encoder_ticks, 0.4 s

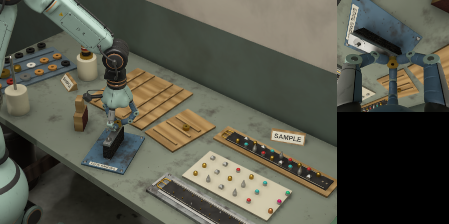R joints 45 5 121 11 46 -73, 259 -263 78, 0 0 -100, 94 35 0, 18, tips 0 -18 132, 15 8 132, -14 8 132. Torso joints 147. Base. Camera -756 -1235 1133, 65 49 -58, 62 -78 2
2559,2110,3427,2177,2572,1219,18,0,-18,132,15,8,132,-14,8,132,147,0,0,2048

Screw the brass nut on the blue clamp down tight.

2560,2111,3425,2177,2574,1809,3,0,-11,128,5,3,126,-6,3,126,147,0,0,2048
